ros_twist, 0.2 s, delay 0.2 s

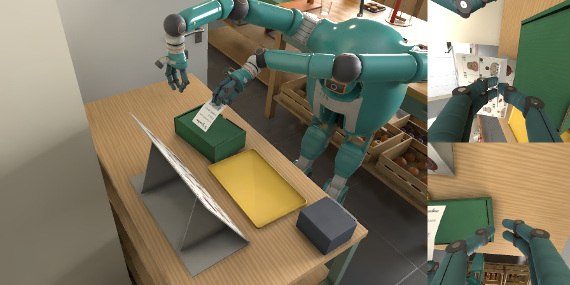R 604 -417 182, -2 -1 -100, -12 -99 1, 11, tips 0 -15 146, 12 14 147, -12 14 147. L 575 -248 179, 90 -10 -42, -41 5 -91, 0, tips 0 5 145, 12 -8 146, -12 -7 147. Base. Camera 1369 420 888, -57 -49 -65, -66 75 2

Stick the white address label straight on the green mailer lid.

right_twist: {linear: {x: 0.025, y: 0.081, z: -0.025}, angular: {x: 0.00, y: 0.00, z: 0.00}}
right_gripper: {position: 0.012}
right_thumb: {thumb_x: 0.000, thumb_y: 0.000, thumb_z: 0.000}
right_index: {index_x: 0.000, index_y: 0.000, index_z: 0.000}
right_middle: {middle_x: 0.000, middle_y: 0.000, middle_z: 0.000}
left_twist: {linear: {x: -0.044, y: -0.002, z: -0.097}, angular: {x: 0.00, y: 0.00, z: 0.00}}
left_gripper: {position: 0.000}
left_thumb: {thumb_x: 0.000, thumb_y: 0.000, thumb_z: 0.000}
left_index: {index_x: 0.000, index_y: 0.000, index_z: 0.000}
left_middle: {middle_x: 0.000, middle_y: 0.000, middle_z: 0.000}
cmd_vel: {linear: {x: 0.000, y: 0.000}, angular: {z: 0.00}}
